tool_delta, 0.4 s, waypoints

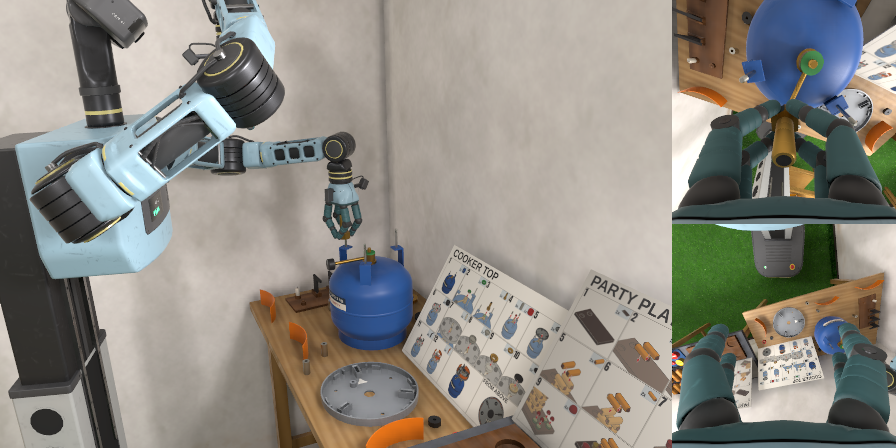R -180 128 1051, 0 100 0, -9 0 100, 112, tips 19 -66 131, 19 66 131, -19 66 131, -19 -66 131. L -7 470 1373, -1 100 0, 67 0 -75, 4, tips 20 9 129, 19 -11 130, -19 -7 129, -19 5 129. Base. Camera 1466, -2 31 95, 100 5 0

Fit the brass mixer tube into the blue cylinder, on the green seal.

R501499500500500500500 L540536506500500485496t499482491i501529482m501522487r501479487 B499500500
